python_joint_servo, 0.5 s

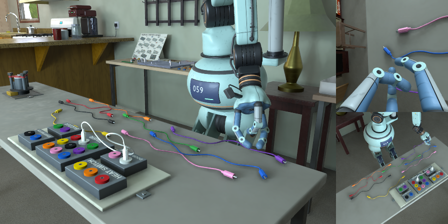R joints -47 45 126 12 -33 160, 320 381 775, 42 40 -82, -47 -67 -57, 23, tips 0 28 103, 14 8 147, -13 8 146. Torso joints 271. Base. Camera 977 730 1068, -67 -68 -28, -71 70 -1
arm.servo_j([-0.825, 0.791, 2.202, 0.213, -0.580, 2.792])
arm.gripper.move(0.023)
arm.move_thumb(0.000, 0.028, 0.103)
arm.move_index(0.014, 0.008, 0.147)
arm.move_middle(-0.013, 0.008, 0.146)
torso.move(0.271)
base.move(0.000, 0.000, 0.000)

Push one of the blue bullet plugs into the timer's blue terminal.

arm.servo_j([-0.825, 0.841, 2.143, 0.185, -0.558, 2.940])
arm.gripper.move(0.024)
arm.move_thumb(0.000, 0.028, 0.102)
arm.move_index(0.014, 0.008, 0.146)
arm.move_middle(-0.013, 0.008, 0.147)
